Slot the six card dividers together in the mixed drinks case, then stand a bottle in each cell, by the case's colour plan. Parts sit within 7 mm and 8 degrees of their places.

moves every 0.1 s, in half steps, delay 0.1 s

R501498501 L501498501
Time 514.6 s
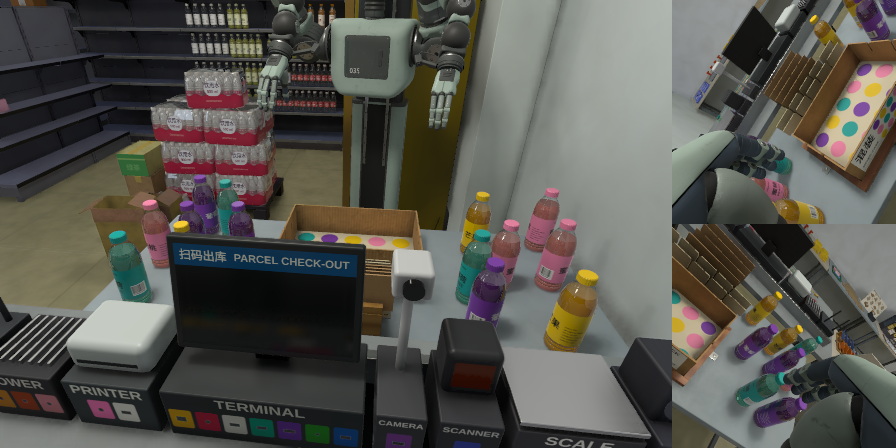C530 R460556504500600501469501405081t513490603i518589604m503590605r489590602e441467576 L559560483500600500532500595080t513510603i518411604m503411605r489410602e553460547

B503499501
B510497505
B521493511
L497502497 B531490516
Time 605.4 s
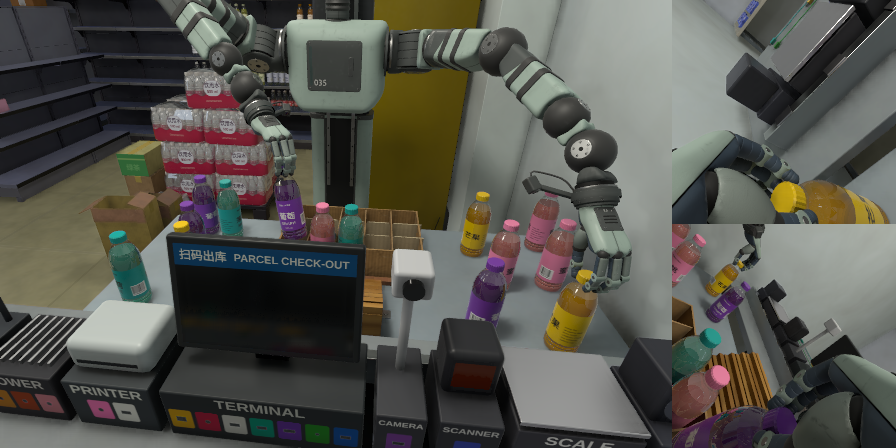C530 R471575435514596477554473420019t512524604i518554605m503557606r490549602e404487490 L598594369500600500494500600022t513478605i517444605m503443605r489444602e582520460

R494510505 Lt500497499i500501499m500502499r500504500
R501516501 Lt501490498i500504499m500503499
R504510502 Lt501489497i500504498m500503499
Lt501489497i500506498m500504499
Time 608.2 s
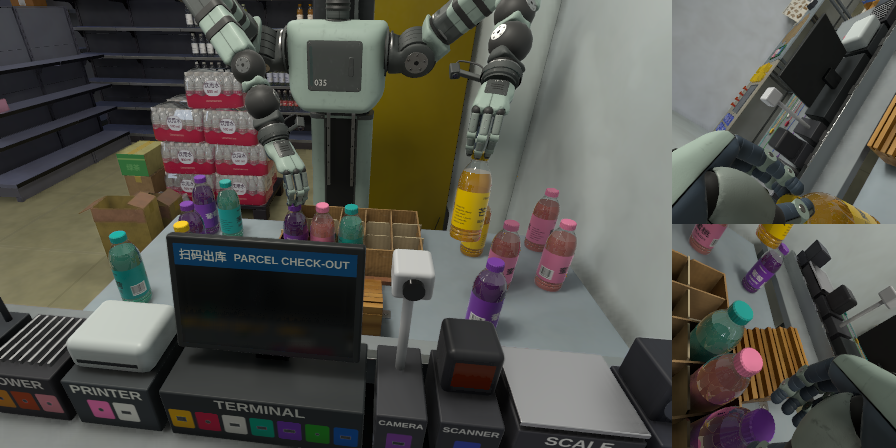C530 R475584431499600500558501419037t513514605i518563605m503564605r490563602e417485483 L553554407488598485539519590008t515471604i518455604m503445606r489450602e596478493

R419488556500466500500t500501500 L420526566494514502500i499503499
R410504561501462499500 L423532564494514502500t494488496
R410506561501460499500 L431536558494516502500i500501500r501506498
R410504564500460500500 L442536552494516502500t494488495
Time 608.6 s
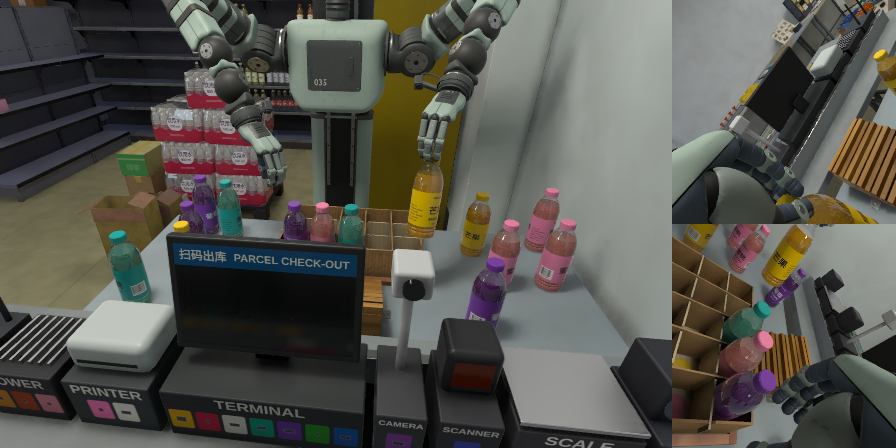C530 R461581441500600500574500432036t513515605i517563605m503564605r490564602e403485492 L538560418485597483546523586007t514471604i517456603m503446606r489449602e595478492

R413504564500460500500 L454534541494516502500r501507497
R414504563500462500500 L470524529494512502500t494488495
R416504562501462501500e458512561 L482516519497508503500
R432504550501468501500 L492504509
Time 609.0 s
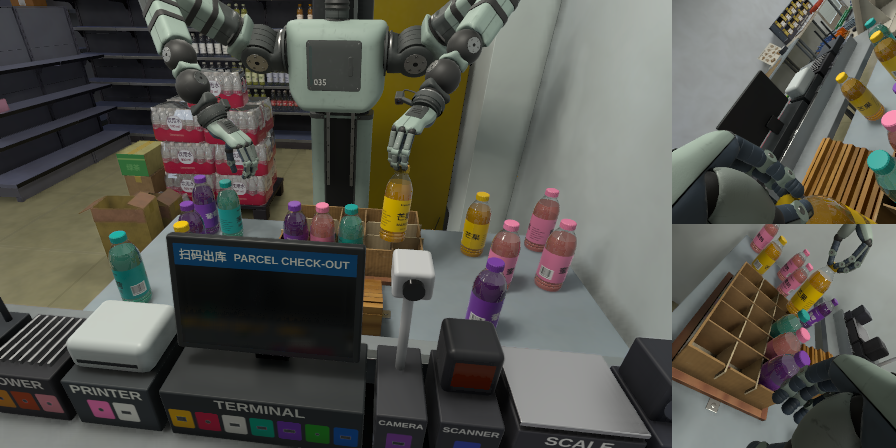C530 R442582454501600500590499456036t513515605i517563605m503564605r490564602e389488507 L528568427481596481555526580007t514471604i517457603m503446606r489449603e594482487

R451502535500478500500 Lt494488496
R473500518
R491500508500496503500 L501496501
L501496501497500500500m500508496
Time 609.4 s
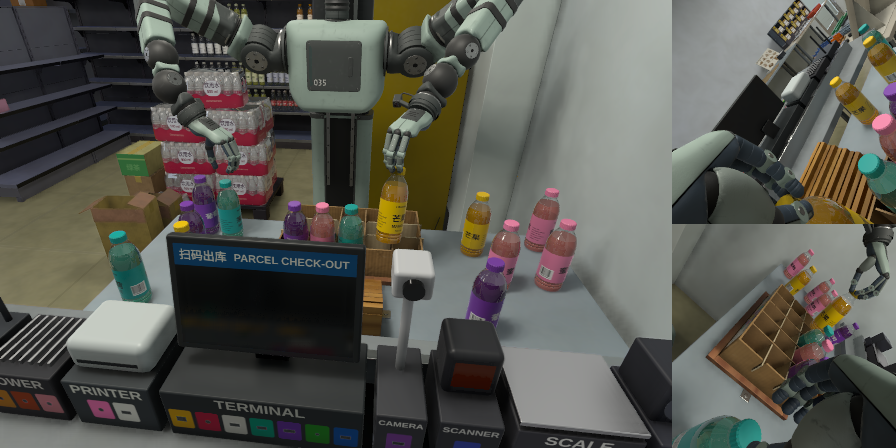C530 R431583462501600500596499472036t513515605i517563605m503564605r490564602e385489515 L526569427480596481556527579008t513472604i517457603m504446605r489449602e595483486

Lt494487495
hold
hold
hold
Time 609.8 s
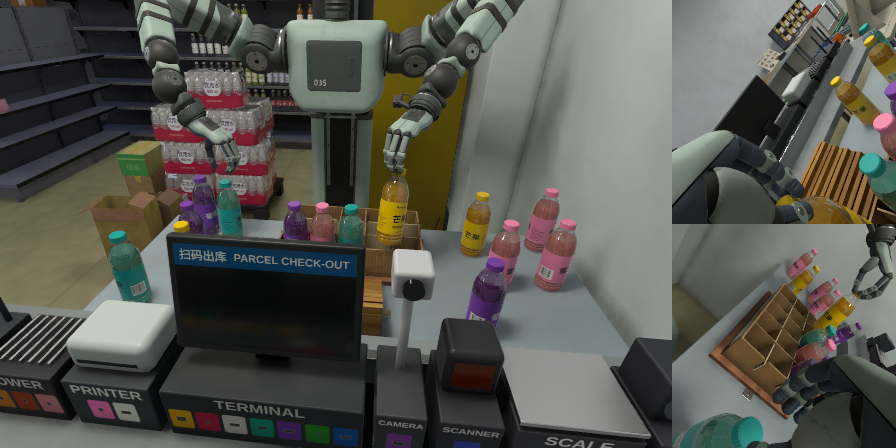C530 R431583462500600501596500472036t513515605i517563605m503564605r490564602e385489515 L527569427480596480556527578008t513472604i517457603m503446605r489449602e595483486

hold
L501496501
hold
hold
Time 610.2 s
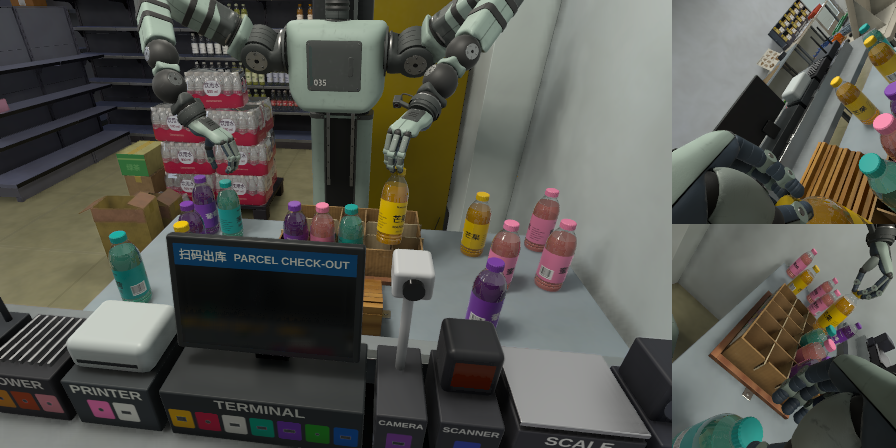C530 R431583462500600501596500472036t513515605i517563605m503564605r490564602e385488515 L527569427480596480556527578008t513472604i517457603m503446605r489449602e595483486

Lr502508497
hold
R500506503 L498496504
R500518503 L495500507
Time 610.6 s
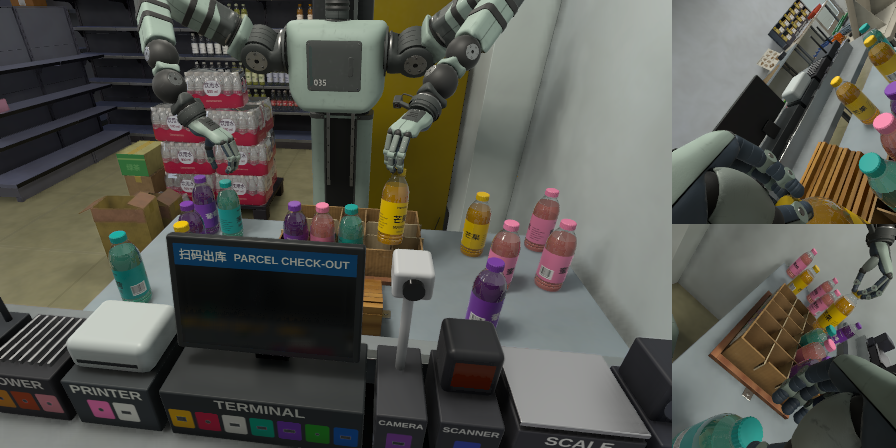C530 R431583462500600500596500472036t513515605i517563605m503564605r490564602e385489515 L527569427480596480556527578008t513472604i517457603m503446605r489449603e595483486

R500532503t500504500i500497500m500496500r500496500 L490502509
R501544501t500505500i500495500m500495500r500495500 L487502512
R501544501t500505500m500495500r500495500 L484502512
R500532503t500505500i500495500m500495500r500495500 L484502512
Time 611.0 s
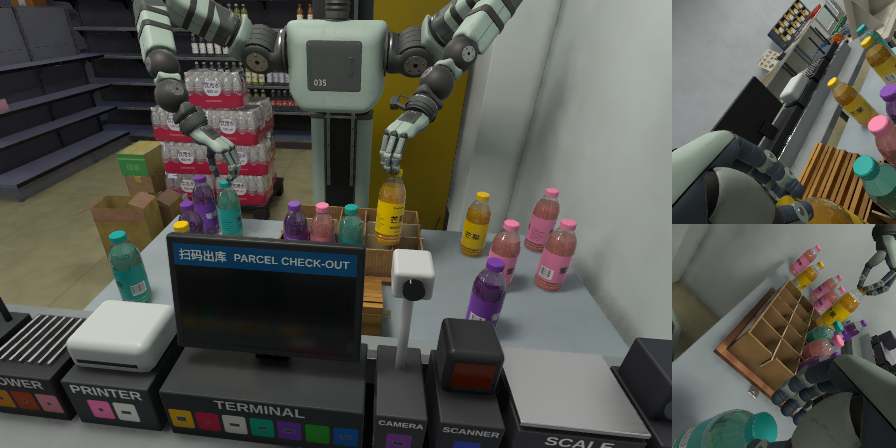C530 R432591462500600501596500472029t513519605i517560605m503560605r490560602e385493510 L524571429480596480556527578008t513472604i517457603m503446605r489449603e593483484

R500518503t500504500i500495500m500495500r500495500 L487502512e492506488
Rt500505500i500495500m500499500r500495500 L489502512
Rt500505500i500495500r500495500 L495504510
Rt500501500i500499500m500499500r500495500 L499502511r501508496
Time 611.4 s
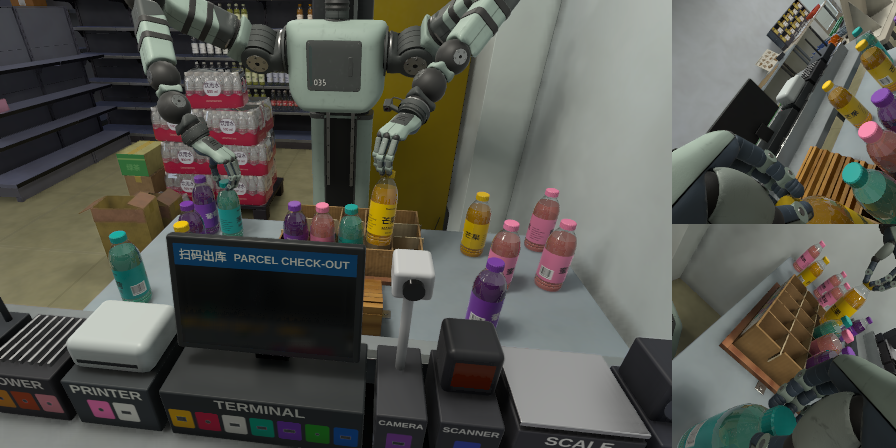C530 R432594462500600500596500472021t513522605i517555605m503558606r490555602e385494509 L521572431480596480556527578008t513472604i517457603m503446605r489449603e592484482

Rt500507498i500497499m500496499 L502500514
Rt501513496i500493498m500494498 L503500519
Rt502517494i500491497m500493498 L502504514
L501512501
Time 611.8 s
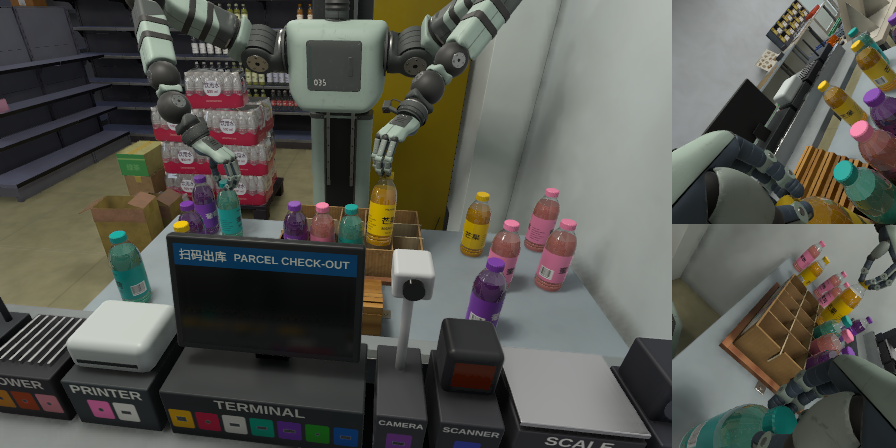C530 R431594462500600500596500472019t512524605i518554605m503557605r490550602e385494509 L522573433480596480556527578008t513472604i517457603m503446605r489449602e592485483

R500500503t502516495i499490497m501492498r500499500 L500514497r502507497
hold
hold
Lm501507497r501507497
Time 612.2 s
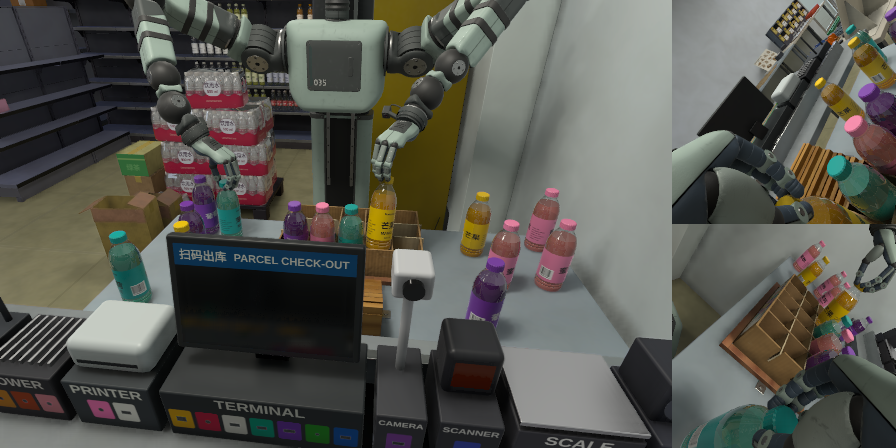C530 R431594462500600500596500472018t513525604i517553605m503557605r490550602e385494509 L522576433480596480556527578008t513472604i517457603m503446605r489449602e592487481

hold
L499498499503500497500
L498502491506500495500
R500496503 L493508483511502488500
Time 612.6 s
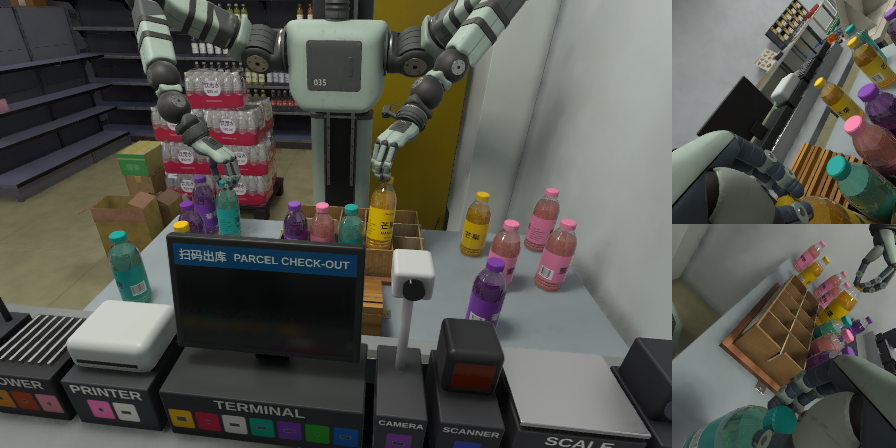C530 R431594462500600500596500472018t513524604i517553605m503557606r490549602e385494509 L521577432482597482556525579008t513472604i517457603m504446605r489449602e590485480

R500488503 L487516474515502481500t495487496
R504474502499504499500 L485518471520500477500
R510454499497506497500 L486520469521500479500
R518440500496510496500 L491524478515500484500t495487495
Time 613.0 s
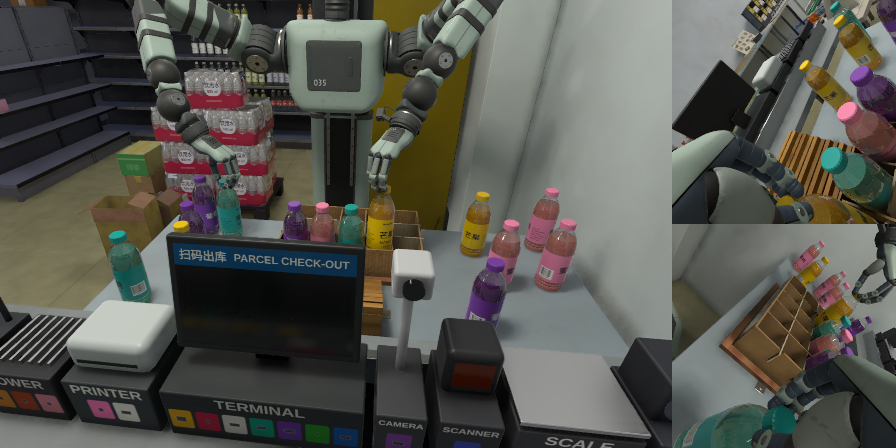C530 R431592462500600501596500471018t513524604i517554605m503557606r490549602e385493510 L519580428492599493559510580008t513472604i517457603m504446605r489449602e579482475

R528432499496514496500 L496536490506500492500
R539432495496516496500 L500538497
R550436493495518494500e502486520 L503530500
R561444494493520493500 L503522503t497494498m500504499r501504499
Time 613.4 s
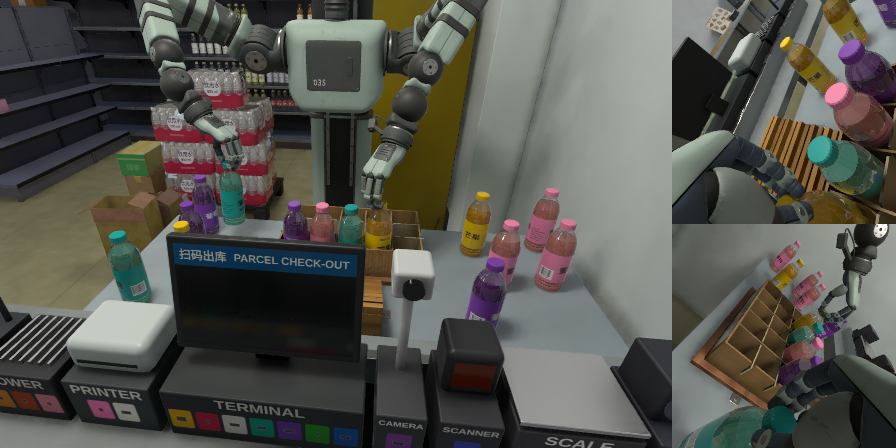C530 R438579460504600497592496461018t514524604i517554605m503557606r490549602e385488518 L518589424500600500559500581008t513472604i517457603m504446605r489449602e570486468

R571454493492520494500 L501510501t500500501m500501500r500501500
R581464489493520495500 L501502501500500500500t500501500i500499500m500499500r500499500
R587476487495518494500
R589482485496516493500 Lt499501499i500498500m500499499r500499499
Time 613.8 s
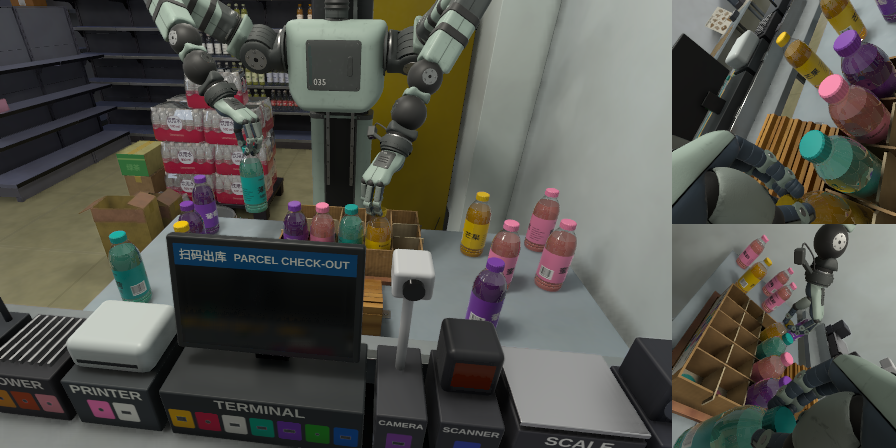C530 R453571458507599492585490448018t514524604i517554605m503557606r490549602e390483513 L518591424500600500559500581010t514474605i517457603m504445606r489447603e570487467

R590486487496514496500 Lm500499500r500499499
R591488488496514496500t500516495m500492497 L501490504t499506500i500494501m500495500r500495500
R591492488495514494500 L501472504t499510500i500487502m500491500r500490500
R590492487495512494500 L510452494t500510500i500484502m500490499r501487500
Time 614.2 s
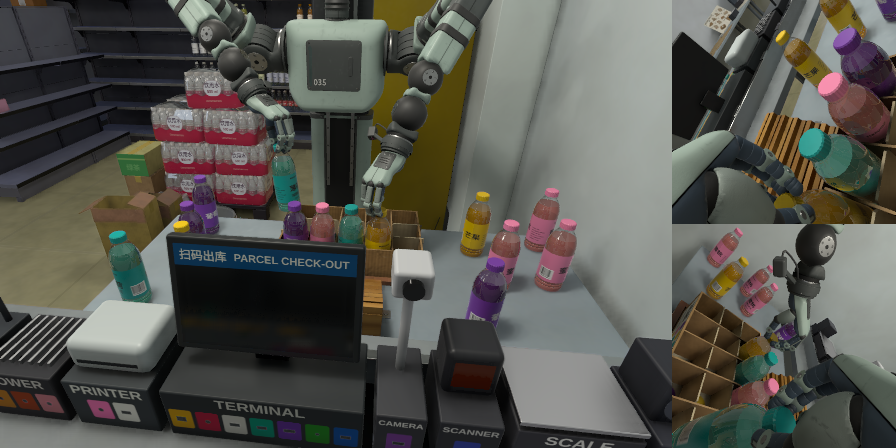C530 R472569455509599489579486440018t514524604i517554605m503557606r490549602e404477500 L518590424500600500559500581017t513477604i517453603m504441605r489444602e570485469

R589494488496512496500 L527444479i500487502m500495500r501492500
R589494488496512496500 L546454459500502500500t500503500m500499500r501498500
R590496490496512496500 L563478441500504500500m500502500
R587496487496514496500 L570498432500504500500i500499500
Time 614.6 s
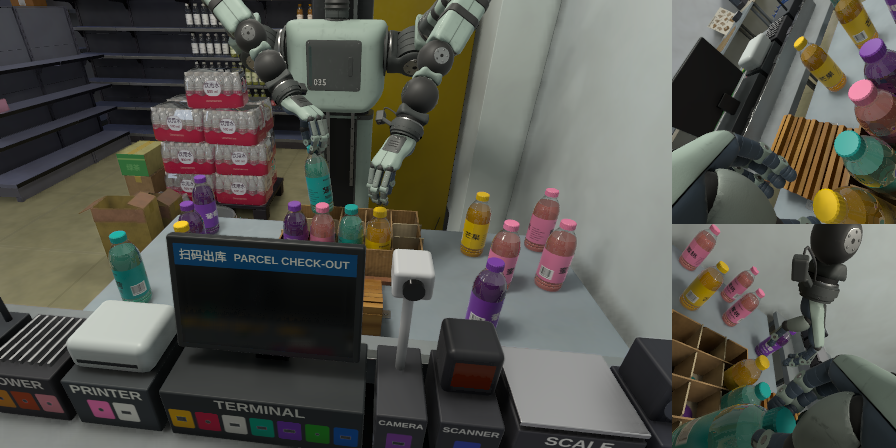C530 R488569452511598486573483434018t513524604i517554605m503557606r490549602e420474492 L523581420500600500560500580036t513485604i517438605m504434605r490434602e574481473

R584498486496514496500 L571504429500504500500i500499500
R580498490495516494500e594506483 L571502429500504500500
R571498493493516493500e587508489 L572502430499504499500
R560498495495516494500 L572502430499504499500
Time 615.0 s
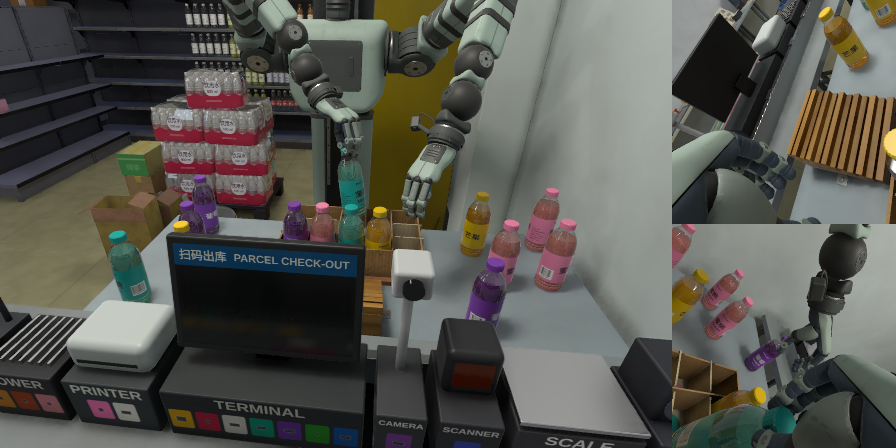C530 R507569449512598482566479428018t513524604i517554605m503557606r490549602e441473487 L538581404500600501562500578036t513485604i517437605m504436605r490436602e580487471

R548498494495514494500t499516495i500491497m501492496 L569502430499504501500
R536498498496512496500 L568502432
R523498498497510497500 L569502433499504499500
R511494501497506497500 L560500441
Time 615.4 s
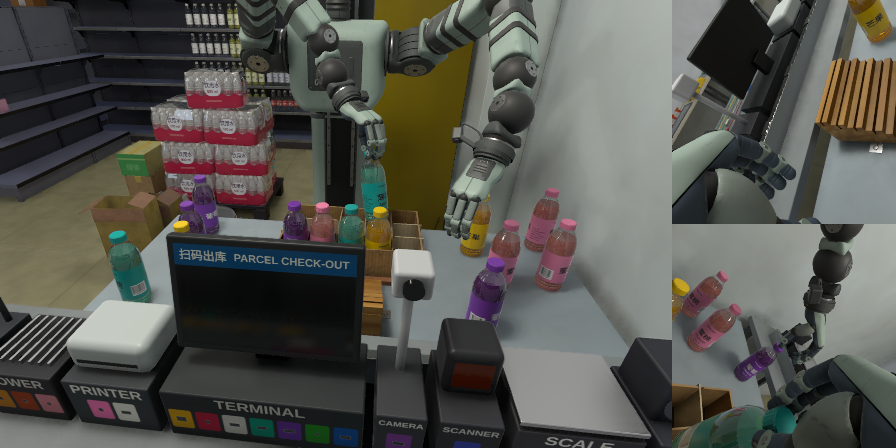C530 R519570447513597478556474421018t513524604i518553605m503557606r490549602e458474487 L556583387500600500565500576036t513485604i517437605m504436605r490436602e582499465

L544500456
L527498473
R497496503
hold
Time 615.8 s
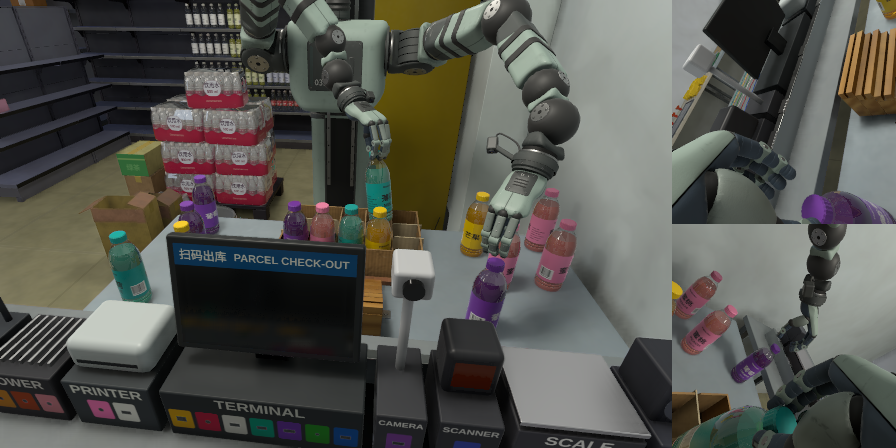C530 R520570446514596477555473421018t512524604i518553605m503557606r490549602e459474488 L565583379501600500566500575036t513485604i517437605m504436605r490436602e581506462

hold
L499498501500502500500
hold
L497498503500500500500
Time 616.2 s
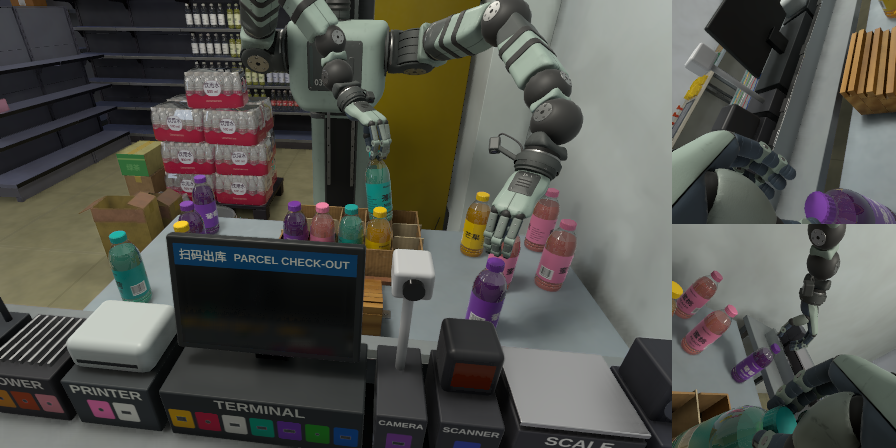C530 R520570446514596477555473421018t512524604i518553605m503557606r490549602e459474488 L565583378500600500566500575036t513485604i517437605m504436605r490436602e581507462

hold
hold
R496494504
hold
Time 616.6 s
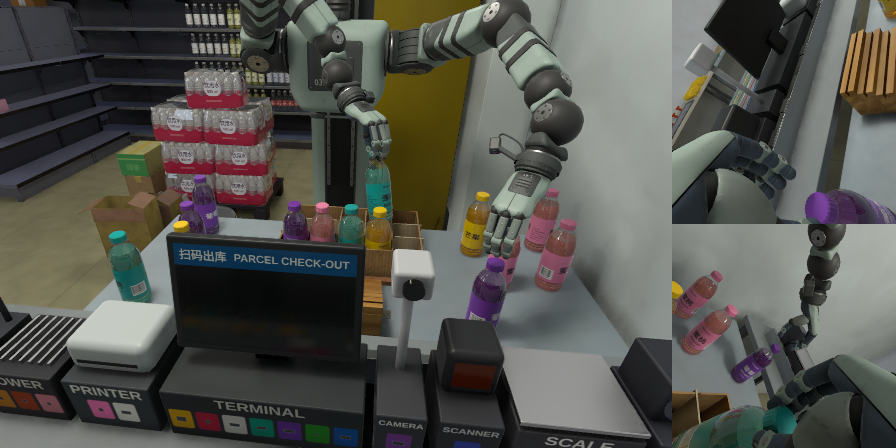C530 R520570446514596477555474421018t512524604i518553605m503557606r490549602e459474488 L565583378500600500566500575036t513485604i517437605m504436605r490436602e581507462

hold
hold
R499502499 L498510504
R499508496 L498526504t500498500i500502500m500501500r500502500
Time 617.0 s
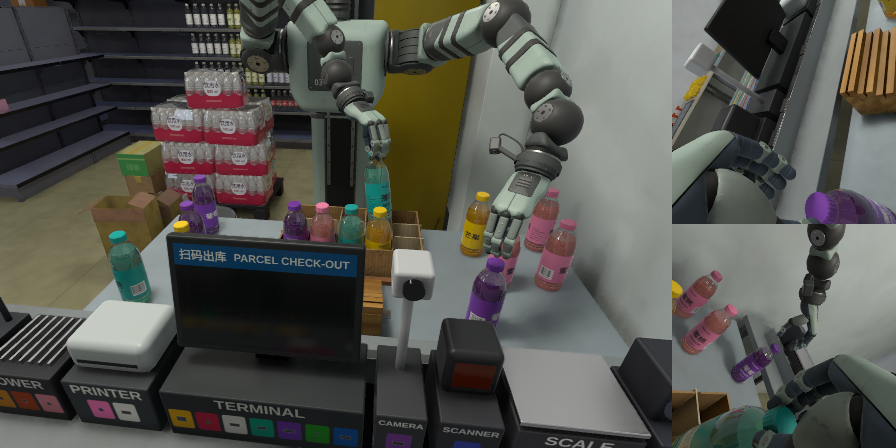C530 R519571446514596477555473421018t512524604i518553605m503557606r490549602e459475487 L565584379500600500566500575036t513485604i517437605m504436605r490436602e581507462

R499512496t501515495m501491496 L497540503t500495500i500506500m500504500r500505500
R499512496 L499544501m500504500
R499512496 L497536503t500496500i500506500m500504500r500505500
R497510497497502500500 L497522503t500496500i500506500m500504500r500505500
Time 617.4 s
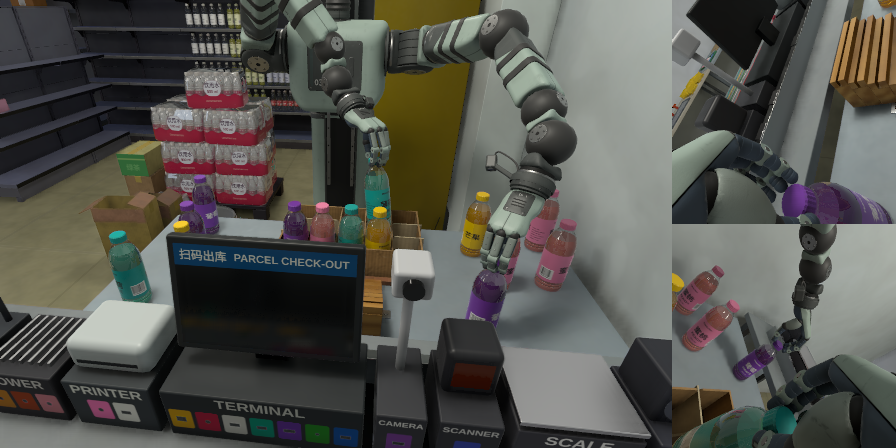C530 R520574444514596477555474421018t513524604i518553605m503557606r490549602e460477485 L565593378500600500566499575027t513481604i517443606m504440605r490441602e580513460

R493506507 L498508504497500500500i500506500m500504500r500505500
R489502515 Lt500496500i500506500m500504500r500505500
R485500519 Lt500501500i500501499m500504500r500505500
R486500518 Lt500498500i500504499m499500500r500506500
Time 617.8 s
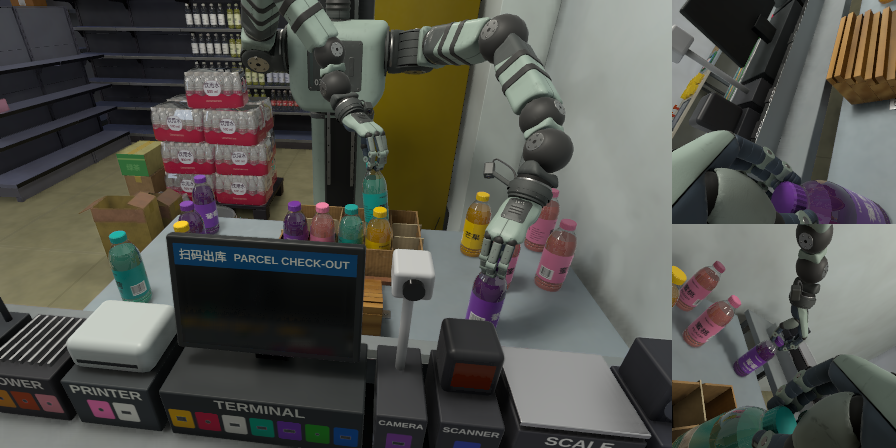C530 R518576446513596476554473420018t513524604i518553605m503557606r490549602e460478485 L565594378500600499566501575021t513479605i517446606m504444605r490447602e580514460

R494506508e491512487 Lt501491498i500507498m500501499
R501512499e491522478 Lt501484496i500510498m500502499
R503508497 Li500510497m500503499
Lt501485496i499511497m500505499r500501500
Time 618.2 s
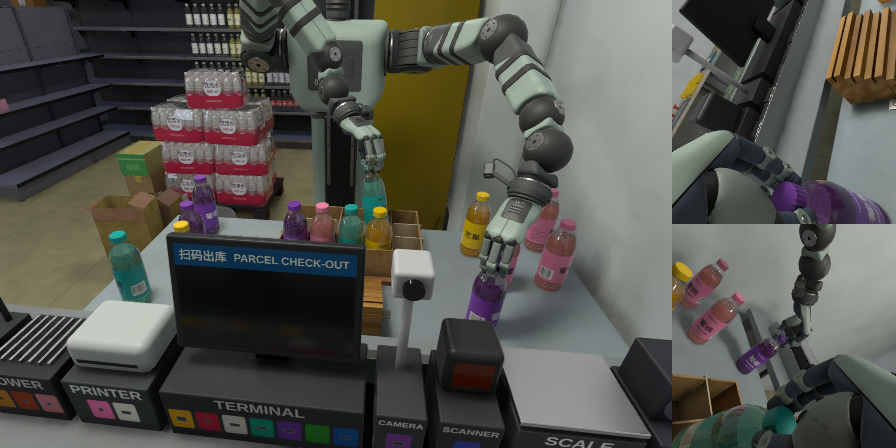C530 R517578446513596476554473420018t513524604i518553605m503557605r490549602e459480482 L565594378500600499566500575019t513477604i518447606m503444605r490451602e581514460

Lt501484495i499511496
Lt502483495
Li499512496m500505498
Li499511496
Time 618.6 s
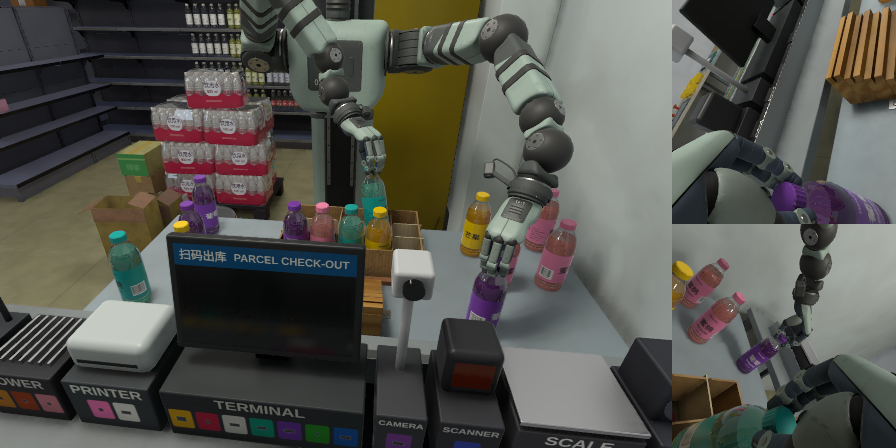C530 R518579446513596476554473420018t513524604i518553605m503557605r490549602e459480482 L565594379500600499566500575018t513477604i518448606m503444605r490452602e581514460

R500498500503500500500 L497494503
R505502493508500503500 L497484503
R511508485514500509500 L497470505499500501500
R518514481520500514500 L494450508497500503500
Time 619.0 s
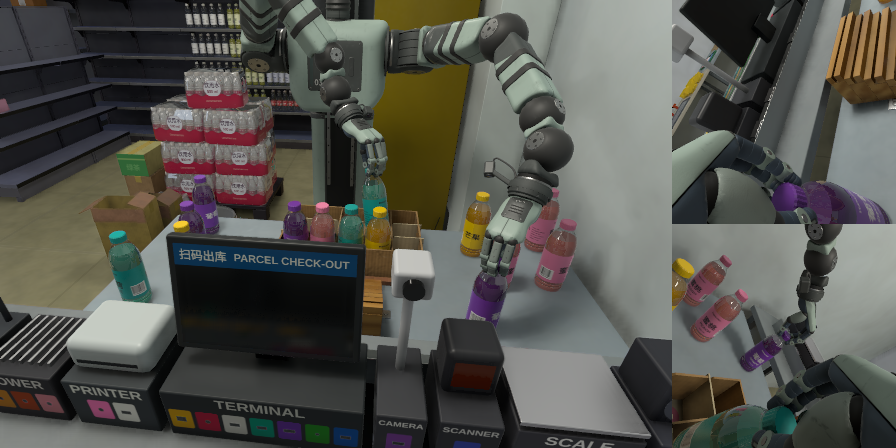C530 R519580444510598482555480419018t513524604i518553605m503557605r490549602e460481481 L565593379500600500566500575018t513477604i517448606m503444605r490452602e581512461

R520516480525500516500e509526484 L492436515496502504500
R520516480526500514500t502516495e504538475 L489424523493502504500
R514524482521500511500e504544472 L485424535491502505500
R507538493e506548473 L478428544493504507500e533450540
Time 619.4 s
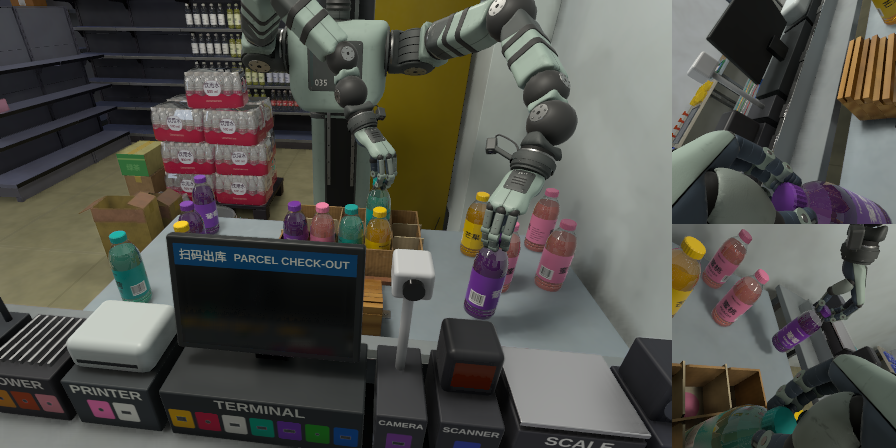C530 R523586440500600500556500417018t514524604i518553605m503556605r490549602e461488477 L563580382497600495567506574018t513477604i517448606m503444605r490452602e585501467

R501540501e501548475 L474438555491504508500e536454546
R498532504e497540479 L471448566491504508500
R497520503t500508498i500496499m500496499 L467460575493504507500
R497510503t499500500i500499500m500500501 L463474579493504507500
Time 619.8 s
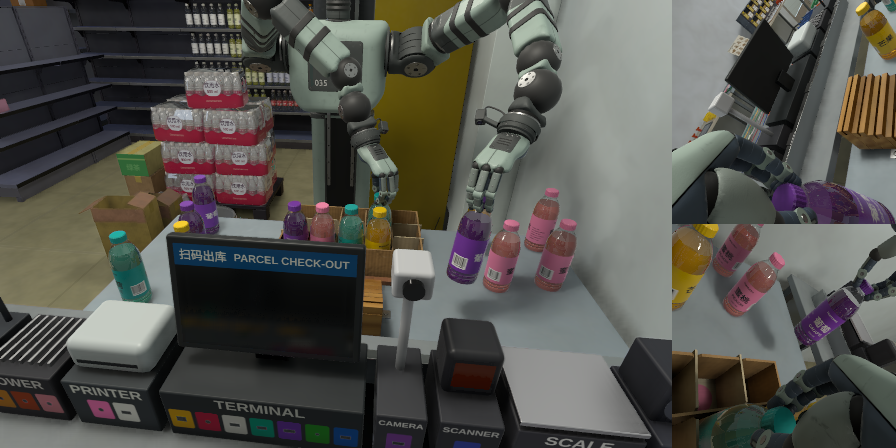C530 R523593440499600501556501417018t514524604i518553605m503556605r490549602e461496473 L557570395491599489568514572018t513477604i517448606m503444605r490452602e592490478

Rt500499500i500501500m500501500r500501500 L461484583493504507500
L461490583494502505500
Rt500499500i500501500m500501500r500502500 L463494579494502505500
Ri500501500m500502500r500502500 L465498574493504507500
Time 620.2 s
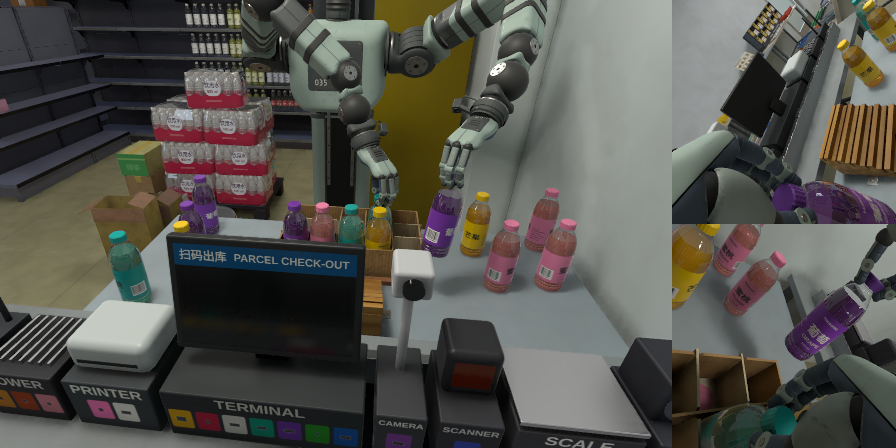C530 R523594440499600500556501417022t514522605i518555605m503558605r490550602e461496473 L549568412487598485568520570018t513477604i517448606m503444605r490452602e598486488

R497488503t499495500i500506500m500505500r500506500 L468498566493504507500
R499468501t499492500i500510500m500507500r500510500 L474498558494502505500
R489444502t499494500i499511500m500505500r500512500 L477498547496502504500t501483495m501505498e522512518
R469428501500498500500t499497500i500505500m500502500 L484496533496502504500e515514511
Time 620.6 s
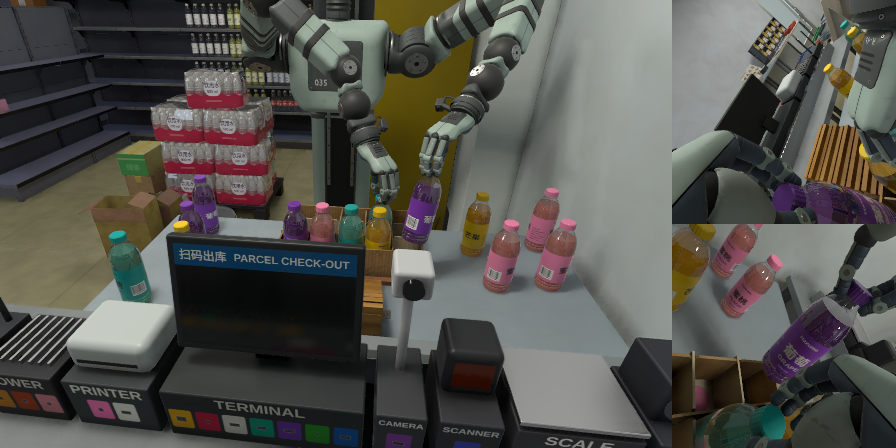C530 R523590440499600500556501417033t514517605i518562605m503563606r490558602e460494474 L544569422483597481569526568018t513477604i517448606m503444605r490452602e602486493

R439440498500496500500i500501500 L489496521
R411472493501496499500i500498500
R393494491501496499500
R387502491500494500500
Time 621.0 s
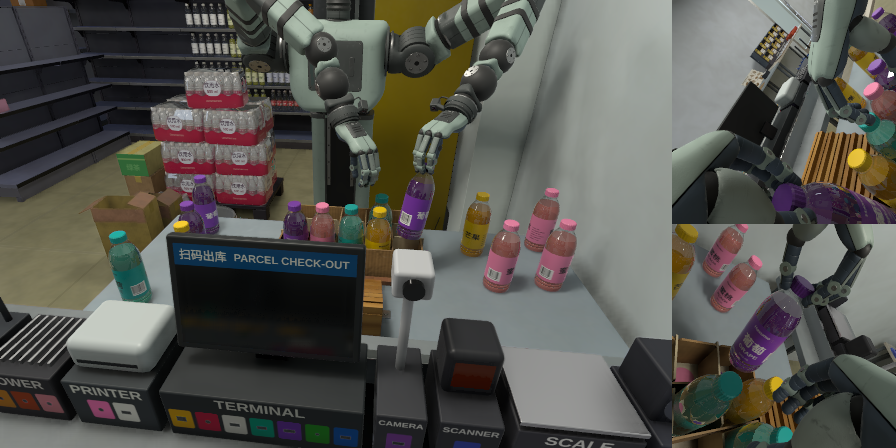C530 R509581439500600501558501419037t513515605i518565605m503564606r490564602e448485477 L542570426481596480569527567018t512477604i517448606m504444605r490452602e604487495

R387502494500494500500e396504512 L500494503499500501500
R388502495500494500500e396510518
R387502494e399512525
R387502494500496500500
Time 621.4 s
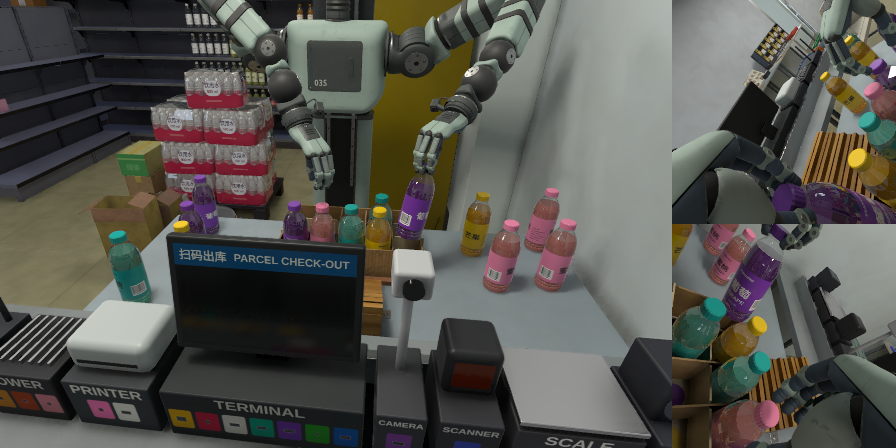C530 R482581436500600501562501421037t513515605i518564605m503564606r490564602e420486481 L542570426481596480569528567018t512477604i517448606m504444605r490452602e605487495

R389502492500494500500
R386502492500494500500
R389502492500494500500
R389502492499494501500
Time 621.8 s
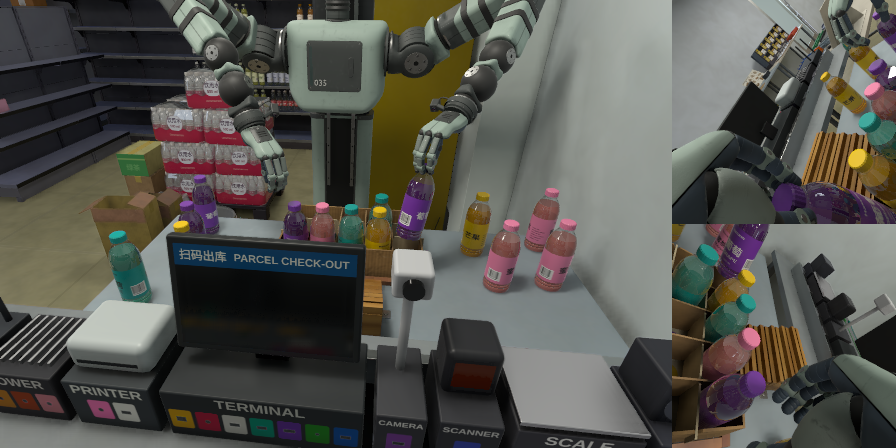C530 R462582435500600501564501424037t513515605i518564605m503564606r490564602e406488488 L542570426481596480569528567018t512477604i517448606m504444605r490452602e605488495

R386502492
R387502494500496500500
R390500494500494500500e454524538
R390502494500494500500
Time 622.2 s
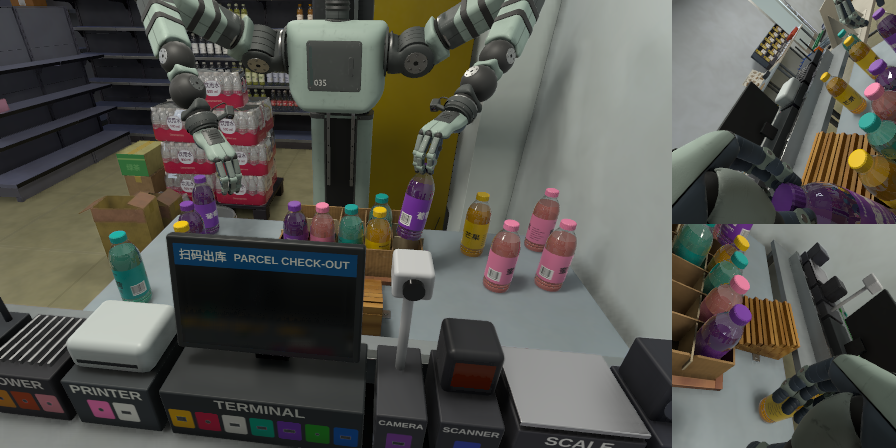C530 R436583433500600501568500427037t513515605i518564605m503564606r490564602e391493500 L542570426481596480569528567018t512477604i517448606m504444605r490452602e605488495

R404502494500496500500
R427500496
R453498499500498500500
R480498502
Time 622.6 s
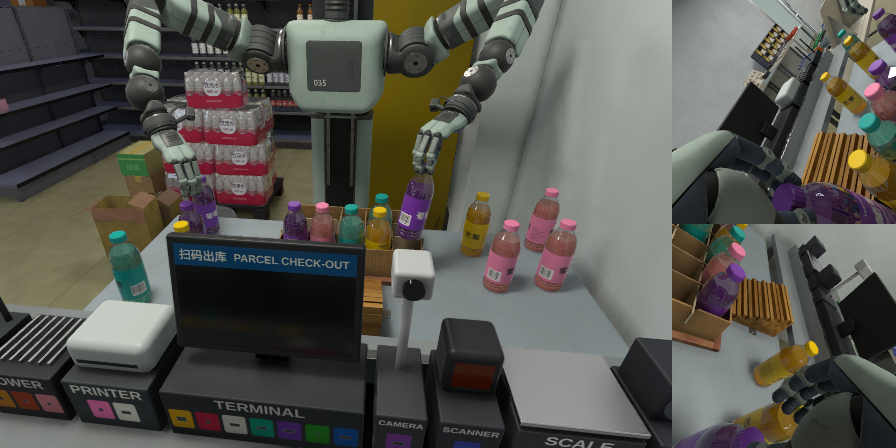C530 R420583431501600501570500428036t513515605i518564605m503564606r490564602e386495505 L542570426481596480569528567018t512477604i517448606m504444605r490452602e605488495

R496498501
hold
hold
hold
hold
